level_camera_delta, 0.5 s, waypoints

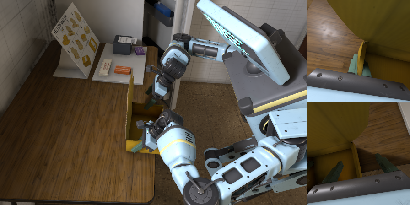R 30 736 873, -50 87 2, 4 0 100, 97. L -13 800 641, -61 79 0, 1 1 100, 9. Base. Camera 1577, 5 65 76, 100 -8 0

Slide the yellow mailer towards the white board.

R532483607501492480501 L456496494498499501497 B500500500
